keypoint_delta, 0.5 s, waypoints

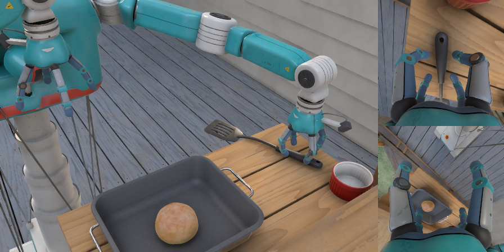R -264 393 649, 0 100 0, 84 0 54, 126, tips 0 -73 123, 72 0 123, 0 72 123, -72 0 123. L 284 601 726, 2 100 -2, 18 -2 -98, 60, tips 0 37 123, 37 0 124, 0 -37 123, -37 0 123. Camera 1520, 0 59 81, 100 -1 0

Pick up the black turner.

R500500500500500500500500500 L500518500499500504501500495t500501500i500500500m500500500r500500500
